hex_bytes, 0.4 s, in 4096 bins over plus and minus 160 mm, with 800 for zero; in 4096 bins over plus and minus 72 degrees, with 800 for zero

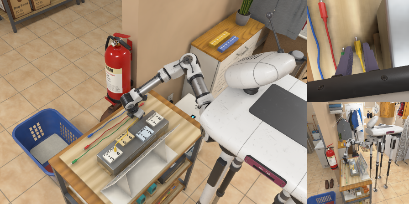R -3 1341 1070, 26 92 30, 78 -1 -63, 21. Base. Camera 2175, 5 75 66, 100 -6 0

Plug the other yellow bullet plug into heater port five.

8028018257FD802800FF0800800800
